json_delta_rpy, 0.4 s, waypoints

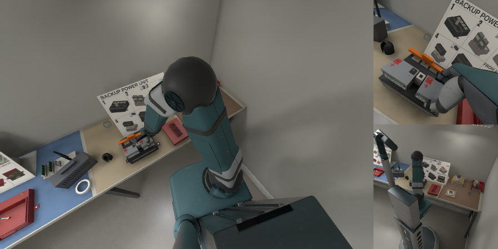R 377 296 895, -25 16 -95, 94 28 -20, 43, tips 15 18 124, 21 75 125, 4 76 125. Base. Camera 8 155 1570, 53 -15 -84, -27 -96 0

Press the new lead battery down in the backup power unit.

{"arm": {"position": {"x": 0.2, "y": 0.1, "z": -4.6}, "rotation": {"roll": 0.0, "pitch": 0.2, "yaw": -0.4}, "grip": 0.52, "thumb": {"thumb_x": -0.1, "thumb_y": -4.3, "thumb_z": 0.2}, "index": {"index_x": 0.1, "index_y": 4.3, "index_z": 0.0}, "middle": {"middle_x": 0.0, "middle_y": 4.9, "middle_z": 0.0}}}
